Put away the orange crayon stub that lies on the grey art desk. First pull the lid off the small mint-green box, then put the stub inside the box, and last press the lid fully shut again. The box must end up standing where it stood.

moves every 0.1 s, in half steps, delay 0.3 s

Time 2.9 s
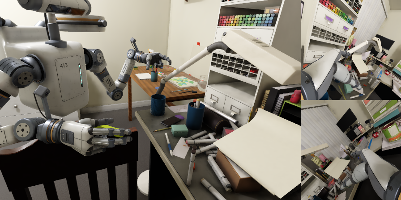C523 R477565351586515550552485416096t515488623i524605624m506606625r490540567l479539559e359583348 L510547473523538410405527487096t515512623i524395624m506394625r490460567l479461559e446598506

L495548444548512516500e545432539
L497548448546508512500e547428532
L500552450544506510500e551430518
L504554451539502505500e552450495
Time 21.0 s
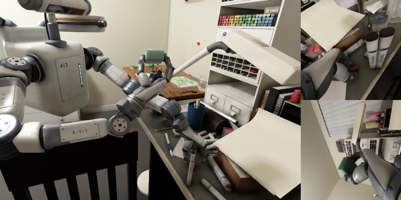C523 R501524383494424564600501509046t515515624i524576625m506577626r490542556l478542551e415562335 L545619381498597476400500508017t515476625i515431625m506456574r490460566l478461560e479572449

L500500500
hold
Li499499500
hold
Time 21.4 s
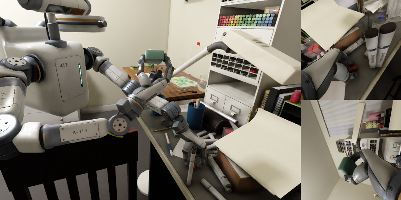C523 R501524383494424564600501509046t515515624i524576625m506577626r490542556l478542551e415562335 L545620381499597476400501508017t515476625i515432625m506456574r490460566l478461560e479572448

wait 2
Lt500495500i500503500
Lt500494500i500505500
Lt500494500
Lt500495500i500505500
Lt500495500i500505500
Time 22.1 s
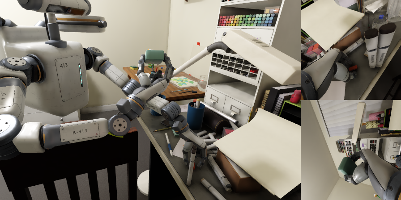C523 R501524383494424564600501509046t515515624i524576625m506577626r490542556l478542551e415562335 L545620381498597476400500508015t515474625i515432625m506456574r490460566l478461560e479572448

Lt500495500i500505500
Lt500495500i501506500
Lt500495500i501506500
Lt500499500
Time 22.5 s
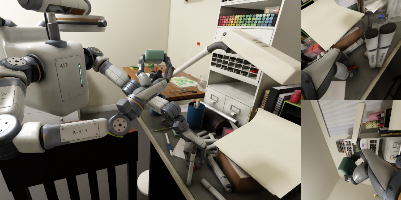C523 R501524383494424564600501509046t515515624i524576625m506577626r490542556l478542551e415562335 L545620381498597476400500508006t515468625i515437626m506457574r490460566l478461560e479572448

Lt500495498i500505498
Lt501490496i501509496m500500497r500500497l501500498
Lt501485495i502512495
Lm500500497r500500497l501500497
